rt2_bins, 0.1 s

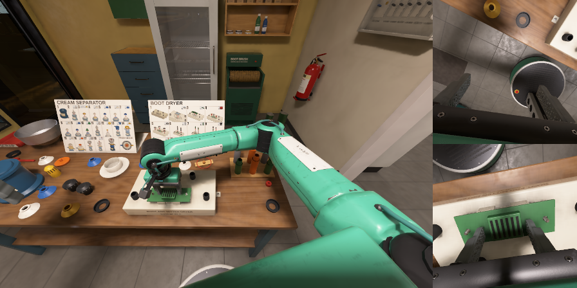R 464 79 105, 0 0 -100, 27 96 0, 68. L 400 428 316, 0 0 -100, 0 -100 0, 110. Base. Head -15 42. Camera 135 -19 617, 72 -19 -67, -26 -97 0

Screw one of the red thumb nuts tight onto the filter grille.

0 138 116 135 128 128 143 97 128 128 128 128 128 128 0 128 128 128 128 128
